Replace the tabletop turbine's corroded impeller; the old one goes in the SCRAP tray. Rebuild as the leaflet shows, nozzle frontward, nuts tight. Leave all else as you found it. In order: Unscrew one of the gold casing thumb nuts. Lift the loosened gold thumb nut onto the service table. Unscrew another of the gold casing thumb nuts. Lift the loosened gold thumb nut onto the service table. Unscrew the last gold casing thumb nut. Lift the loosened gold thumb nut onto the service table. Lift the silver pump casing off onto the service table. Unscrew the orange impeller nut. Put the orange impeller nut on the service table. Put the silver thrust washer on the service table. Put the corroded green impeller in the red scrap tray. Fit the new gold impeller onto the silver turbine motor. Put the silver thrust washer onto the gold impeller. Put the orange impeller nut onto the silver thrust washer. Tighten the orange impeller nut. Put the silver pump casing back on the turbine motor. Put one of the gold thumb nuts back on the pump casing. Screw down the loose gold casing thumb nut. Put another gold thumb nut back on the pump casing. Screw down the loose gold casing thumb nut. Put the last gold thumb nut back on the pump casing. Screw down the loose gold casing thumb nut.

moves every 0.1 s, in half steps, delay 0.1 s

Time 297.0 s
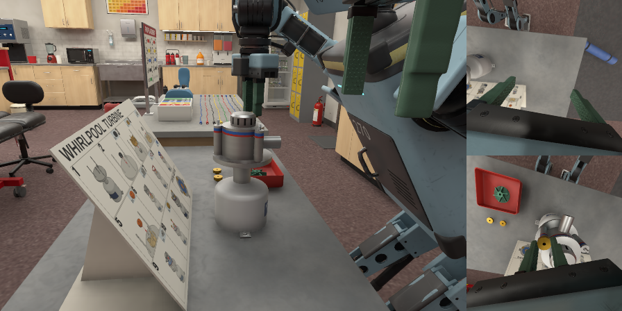C519 R514534419500600499546500411025e528469494 L533511313500600500496500400110e600474280

R500508502500600498500e500500500
R500508502500600498500e500500500
R500508502500600498500e496506500
R500508502502600498500e500500498
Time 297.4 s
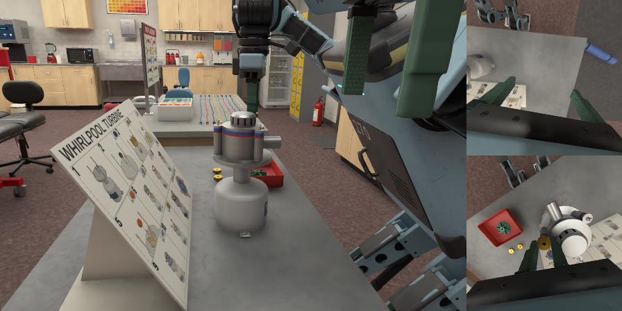C519 R514534419500600499473499404025e529468494 L533511313500600500496500400110e600474280

R500508502502600498500e498502498
R500508502502600498500e502496498
R500508502500602498500e512482493
R500508502500586498500
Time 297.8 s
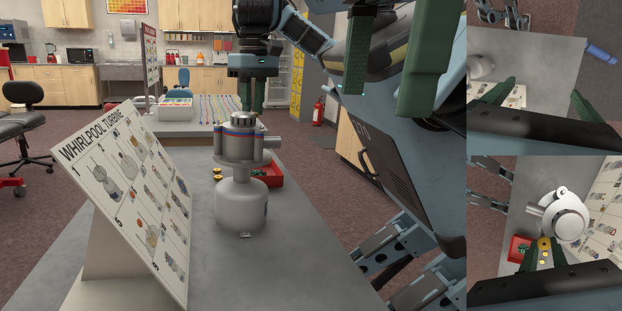C519 R514534419500600499415500447025e529468494 L533511313500600500496500400110e600474280

R500508502502544500500
hold
hold
R500488502500500500510e496506504
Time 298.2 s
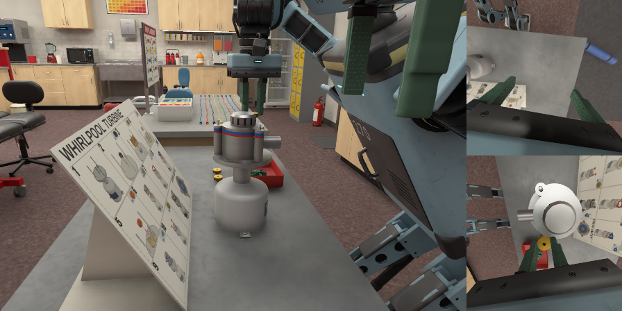C519 R514534419500600499403499474025e531465493 L533511313500600500496500400110e600474280

R500472502500494498500e491512507
R500466500500454500500e483524509
R502482500500412500500e467552510
R500496500500394500500
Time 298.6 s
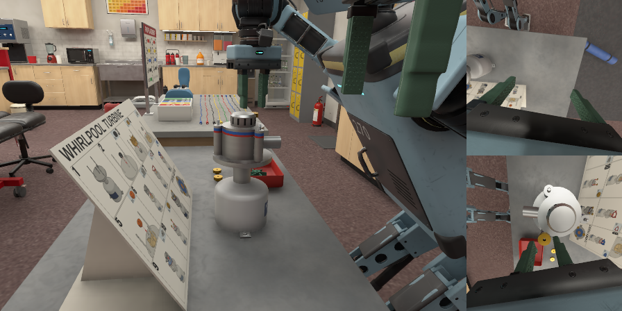C519 R514530419500600499412500452035e529468494 L533511313500600500496500400110e600474280

R498500500500390502500
R500500500500390502500
R502500500500392500500e484530499
R500500500500392500500
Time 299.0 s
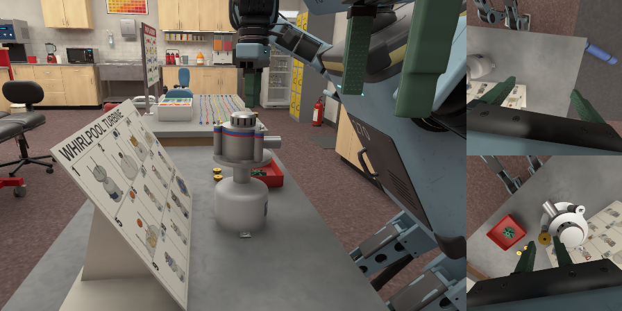C519 R514529419500600500476500403035e523478495 L533511313500600500496500400110e600474280

R500500500500394500500e492516497
R500502500500394500500
R500500500500392502500e490522497
R500502500498390500500
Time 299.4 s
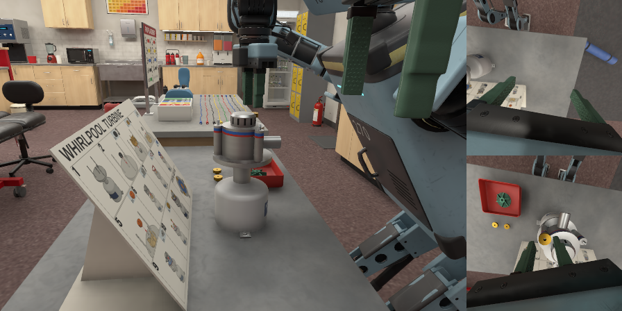C519 R514529419500600500554500416035e521483495 L533511313500600500496500400110e600474280

R500500500500390500500e488526495
R500500500500392502500
R500500498500390502500e490526495
R500502500500390500500
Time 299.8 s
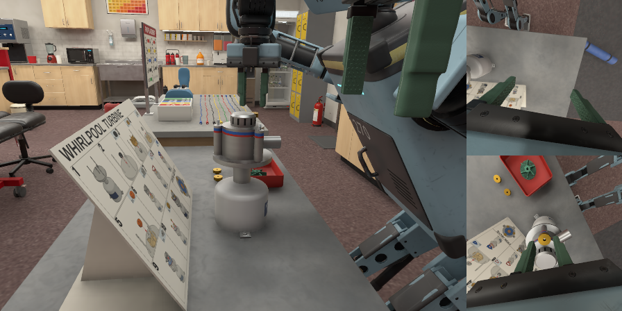C519 R514529419500600500599500483035e518489494 L533511313500600500496500400110e600474280

R500500500500390500500e492522493
R500500500498390500500
R500500500498390500500
R500500500500390502500e494520496
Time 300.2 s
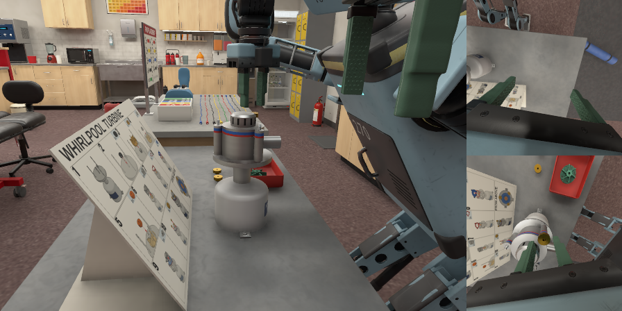C519 R514529419500600499578500562035e516495493 L533511313500600500496500400110e600474280

R500500500500390502500
R502500500500392502500e498506498
R500502500498394500500e502494502
R500500500500396500500
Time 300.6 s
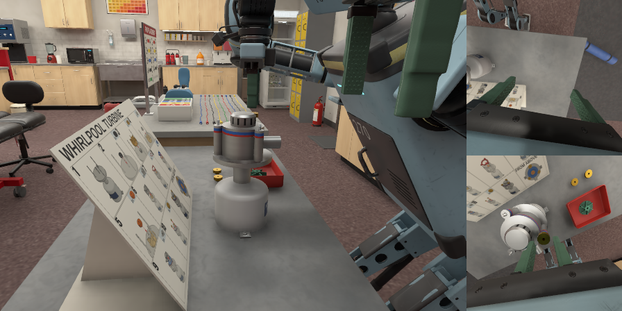C519 R514529419500600500508500600035e515499492 L533511313500600500496500400110e600474280

R500500500500396500500e498506496
R500500500498396500500e502494504
R500500500498396502500e504488506
R500506500498394502500e500502502
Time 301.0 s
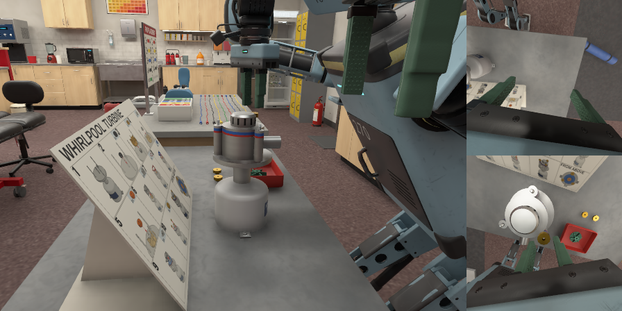C519 R514529419500600500435500576035e515498492 L533511313500600500496500400110e600474280

R500514500500392500500
R500520500500418500500e498514502
R500528500500464500500e503494512
R500520500e503492512
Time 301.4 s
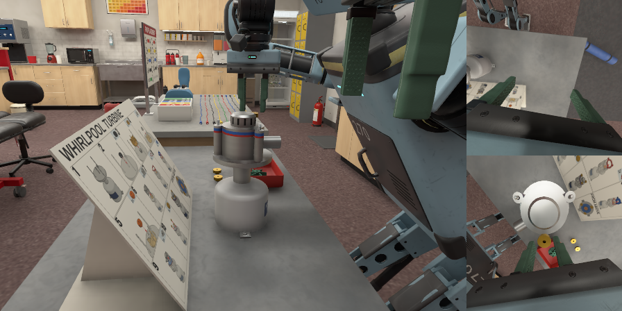C519 R514533419500600500402500519035e515500492 L533511313500600500496500400110e600474280

R500508500e502494504
hold
hold
R500498500500508500481
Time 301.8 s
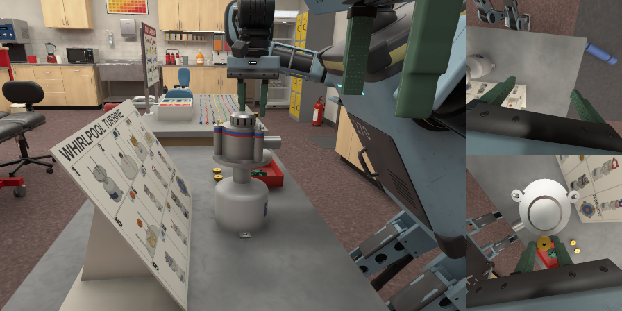C519 R514535419500600500402500518035e515499493 L533511313500600500496500400110e600474280

R500498500500544500500
R500500500500584500500
R500500500500602500500e506478502
R498500500500606500500
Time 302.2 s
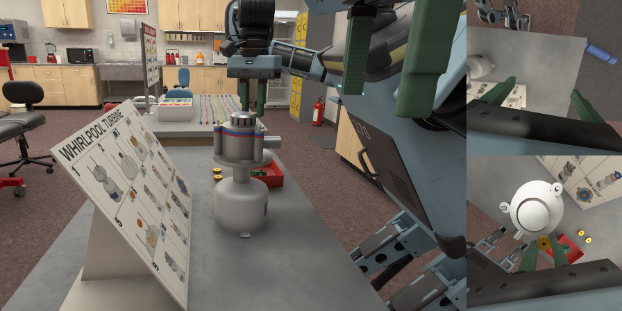C519 R514535419500600500418500557026e516498494 L533511313500600500496500400110e600474280

R498500500500606500500e508474505
R498500500502604500500
R498500500502606498500
R498500502500606498500e510472503
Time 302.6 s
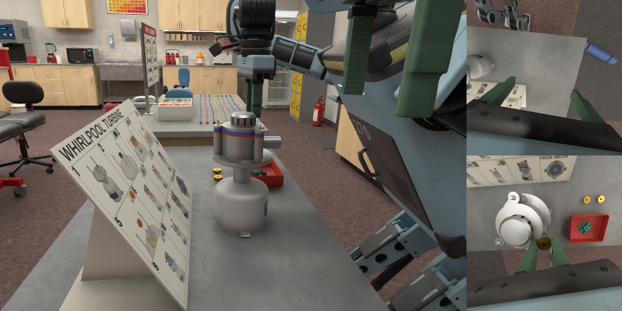C519 R515535419500600500484500599026e517492495 L533511313500600500496500400110e600474280

R498500502502604500500
R498500502502606500500
R498500504502606500500e510474501
R498500504502604500500
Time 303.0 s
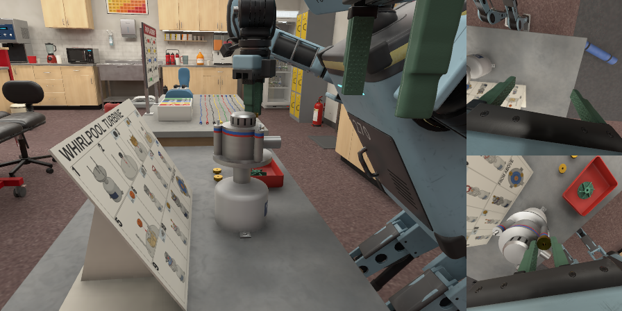C519 R515535419500600499559501581026e519487495 L533511313500600500496500400110e600474280

R498500504502606498500e514468501
R498500504502606498500
R500500504502604498500
R500502504504604498500e514468497
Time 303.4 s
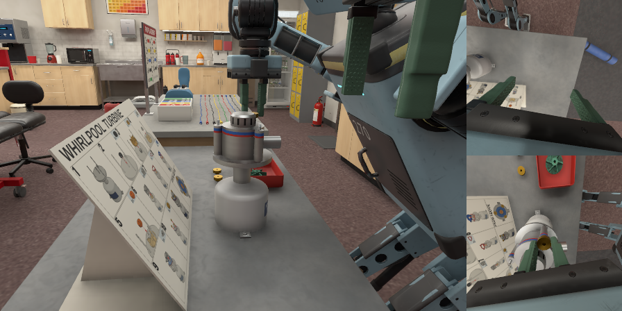C519 R514535419500600499599501514026e522481496 L533511313500600500496500400110e600474280

R500502506502606498500
R500502504502604498500e518466495
R502502504502606496500
R502502504502606496500e518468493
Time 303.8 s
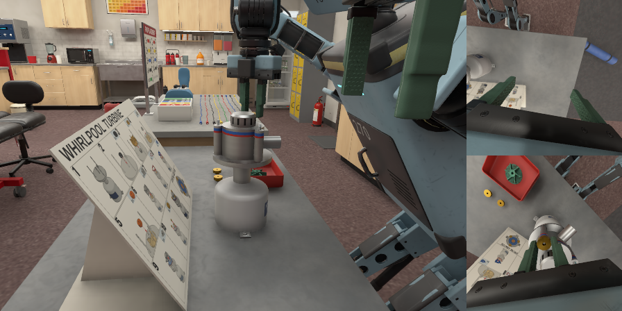C519 R514535419499600499579500439026e525474495 L533511313500600500496500400110e600474280

R502500504502604498500
R502500504502604498500e521466491
R502500504500602498500e514478493
R502500502500602498500e508488497
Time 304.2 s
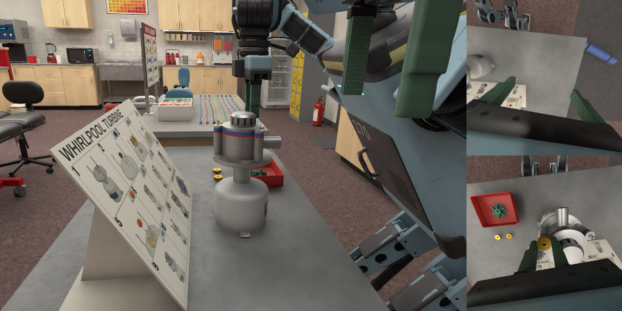C519 R514535419500600500512500401026e529467493 L533511313500600500496500400110e600474280

R502500502500600498500e500500500
R502500502500598498500
R502500500500600498500e500500500
R502500500502600498500
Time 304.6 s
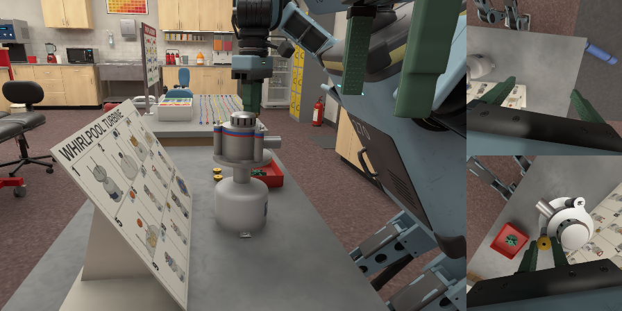C519 R514535419500600499441499420026e531465493 L533511313500600500496500400110e600474280

R502500500502602498500
R502500500502602498500
R500500500502572500500
R500500500500530500500
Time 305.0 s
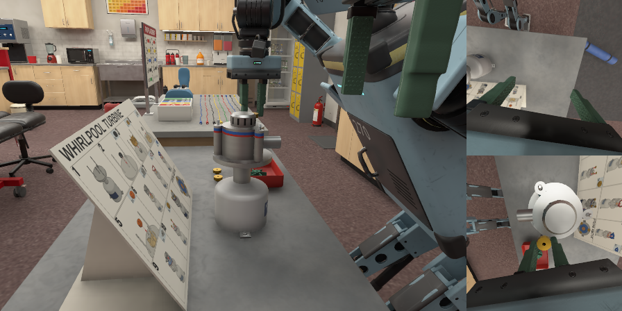C519 R514535419500600500402500481026e533462491 L533511313500600500496500400110e600474280

hold
hold
R500482498500500500510e498504504
R500466498500492500508e489516511
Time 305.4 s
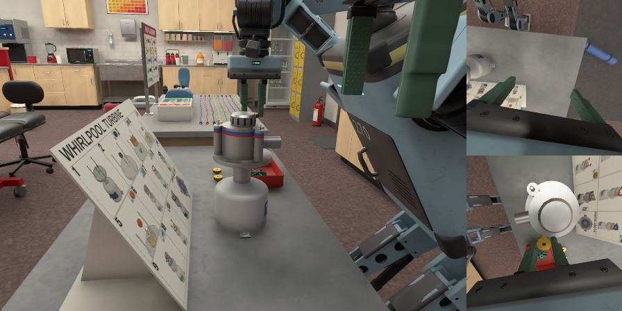C519 R514535419500600500401500487027e534460491 L533511313500600500496500400110e600474280

R500468500500454500500e479530517
R500488502500412500500e471540514
R500498500500392500500e473538510
R500500500500388500500
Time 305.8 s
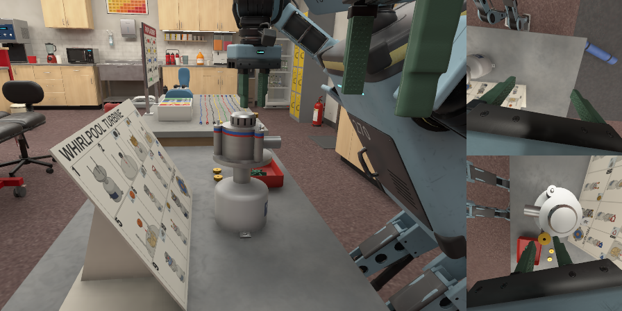C519 R514530419500600500416500446034e530466494 L533511313500600500496500400110e600474280

R500500500500388500500
R500500500500390500500e482532505
R500500500500388500500
R500500500500388500500
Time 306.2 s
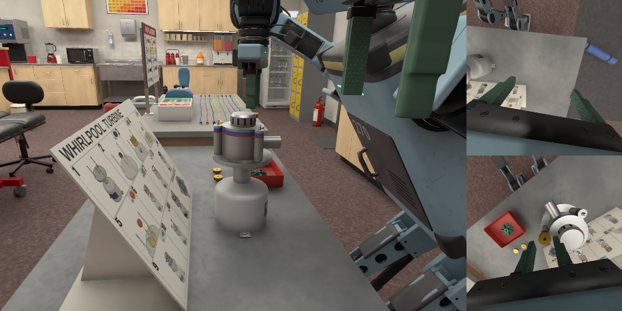C519 R514529419500600500485500401034e525474495 L533511313500600500496500400110e600474280

R500500500500388500500e484532501
R500500500498388500500
R500500500498388500500e486530499
R500502500500390502500
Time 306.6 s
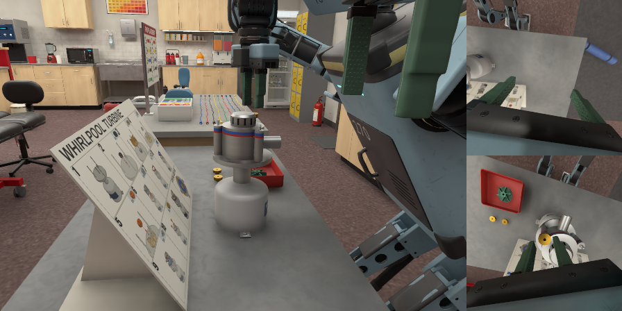C519 R514529419500600499564499423034e521482495 L533511313500600500496500400110e600474280

R500502498500388502500e488526495
R502500500500388500500
R500498500500390500500
R500500500500388500500e490526495
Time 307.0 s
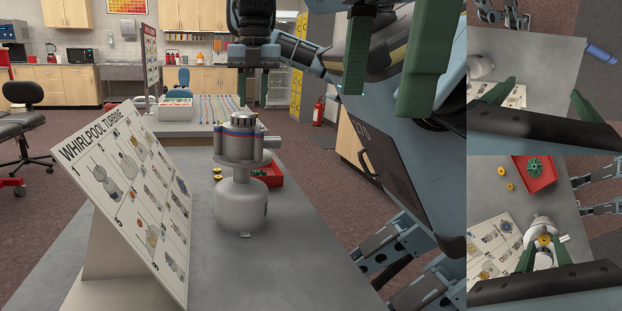C519 R514529419500600500600500497034e519488495 L533511313500600500496500400110e600474280

R500502500498388502500
R500500500498390502500e492524495
R500500500500390500500
R500500500500388500500e493522489
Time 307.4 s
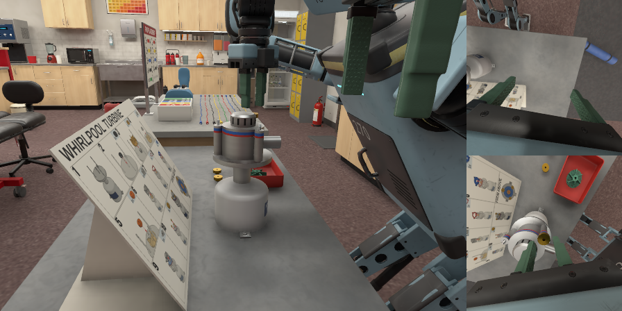C519 R514529419500600500568500573034e517494494 L533511313500600500496500400110e600474280

R500502500500388502500
R500500500498388502500e495520492
R500500500500390500500
R500500500500388500500
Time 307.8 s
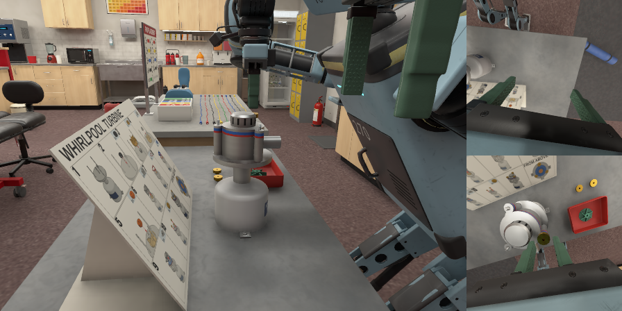C519 R514529419500600500491500600034e515499492 L533511313500600500496500400110e600474280

R500500500498390502500e500502500
R500502500498394502500e504486506
R500508500500392500500
R500516500500394500500e496524498
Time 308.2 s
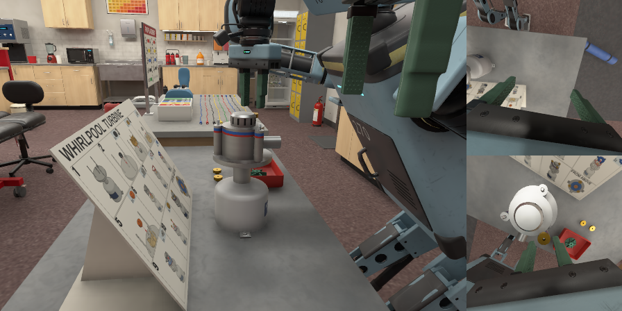C519 R514530419500600500421500561034e515500492 L533510313500600500496500400110e600474280

R500524500498432500500e499510508
R500526500500474500500e501494512
R500518500500496500500e503490508
R500506500e502496506
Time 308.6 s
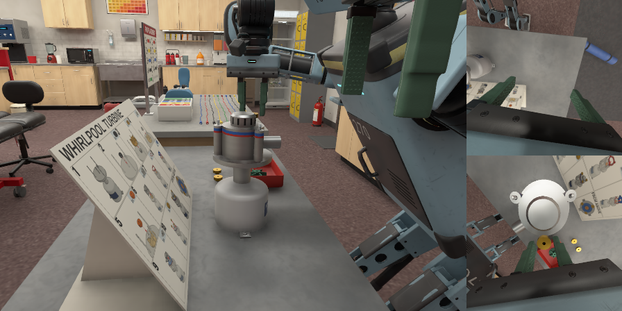C519 R514535419500600500403500523034e515502492 L533511313500600500496500400110e600474280

hold
hold
R500500500500544500482e508468507
R500500500500588500500e511454509
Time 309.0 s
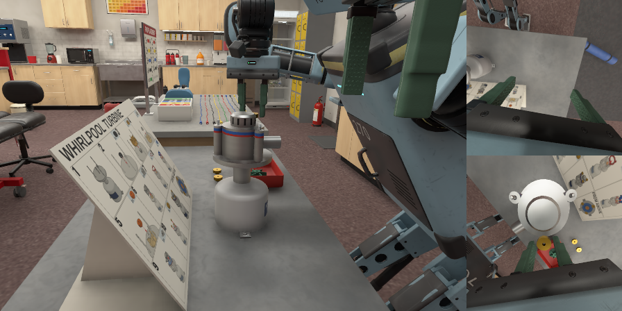C519 R514535419500600500404500528032e515502493 L533511313500600500496500400110e600474280

R500500500502602500500
R500500500502604498500e508474507
R500500500500604500500
R500500502500604500500
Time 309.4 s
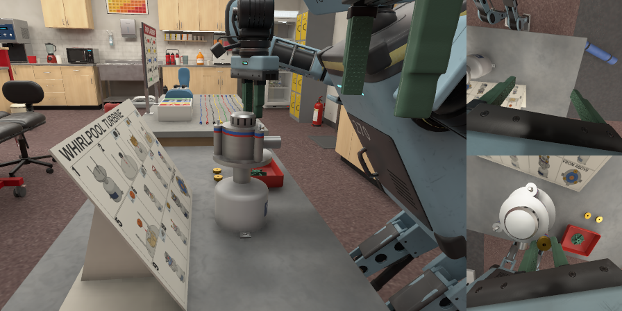C519 R514535419500600500450500587026e517494494 L533511313500600500496500400110e600474280

R498500502502604500500e508476503
R498498502502604498500
R498500502502604500500e510472503
R500500502502604500500
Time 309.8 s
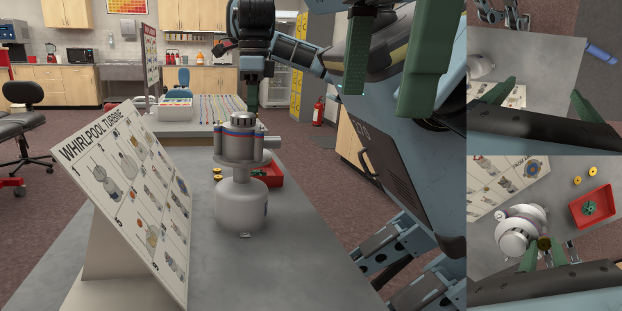C519 R514535419500600499527500596026e518489495 L533511313500600500496500400110e600474280

R500500502502604500500
R500500502500604498500
R500500502502604498500
R500500502502604498500
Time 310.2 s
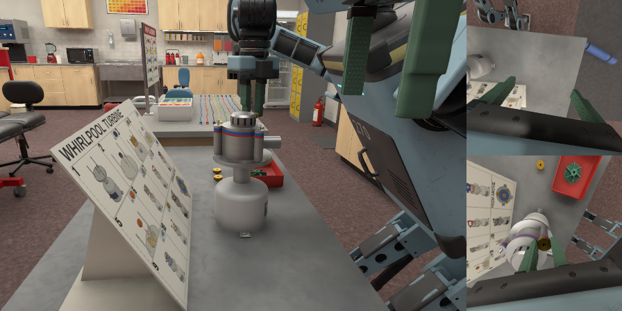C519 R514535419500600499587500549025e520484496 L533511313500600500496500400110e600474280

R500500502502604500500e514470499
R500500502502604498500
R500500502502604498500e516466497
R500500502500604498500
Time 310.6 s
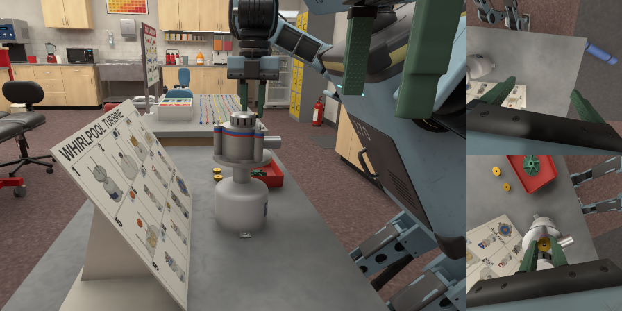C519 R514535419500600500596500473025e523479495 L533511313500600500496500400110e600474280

R500500502500604500500
R500500502502602498500e518468493
R500500502502602498500
R500500502500604500500
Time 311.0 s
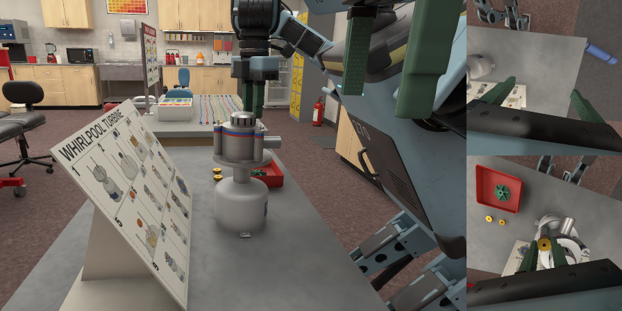C519 R514535419500600500549500413025e527472494 L533511313500600500496500400110e600474280

R498500502500602500500
R500500502502600500500e504492496
R498500502502598498500
R500500502500600498500e498502500
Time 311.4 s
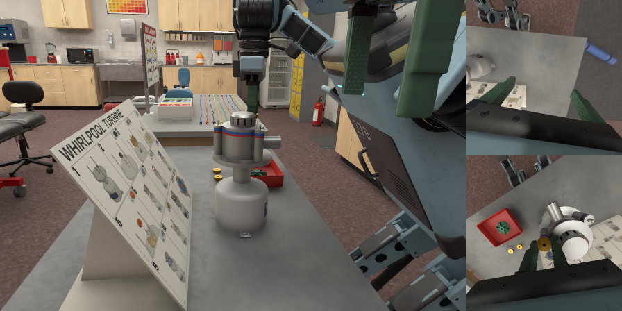C519 R514535419500600500475499403025e529468493 L533511313500600500496500400110e600474280

R500500502502602500500
R498500502502602500500
R500500502502604500500
R498500502502602498500e525466486
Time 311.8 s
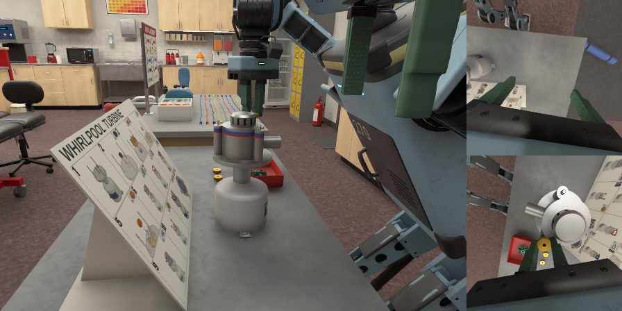C519 R514535419500600499414499448025e531465493 L533511313500600500496500400110e600474280

R500500502502568498500
R500500502500528500500
hold
hold
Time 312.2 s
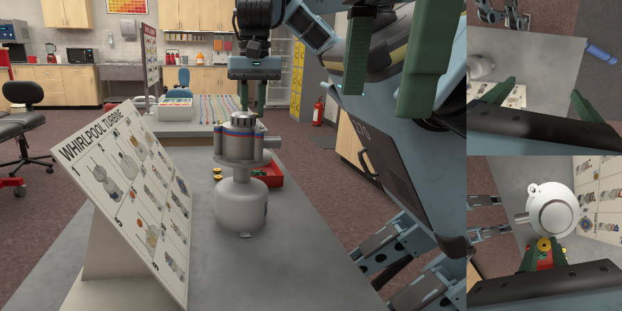C519 R514535419500600499401500487025e534460491 L533511313500600500496500400110e600474280

R500482502502498500510e496506506
R500466502502492500500e487518515
R500468500500458500500e473538520
R500486500500422500500e473538514
